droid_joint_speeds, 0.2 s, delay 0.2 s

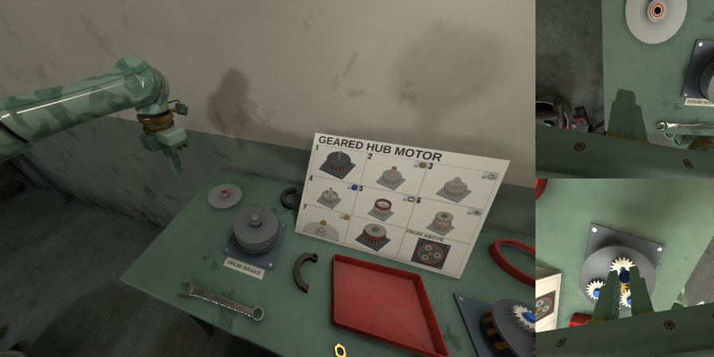R joints 122 107 -103 122 -136 125 -138, 305 -500 130, 0 -1 -100, -94 -35 0, 13. L joints 111 55 -91 94 139 -122 62, 517 325 194, 0 1 -100, -34 -94 -1, 0. Torso joints 280. Base. Camera 174 14 485, 76 13 -64, 17 -99 0

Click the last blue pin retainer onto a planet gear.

[-0.04, 0.00, -0.18, 0.01, 0.04, -0.28, 0.17, 1.00, 0.00, 0.00, 0.00, 0.00, 0.00, 0.00, 0.00, 1.00, 0.000, 0.000, 0.000, 0.00]
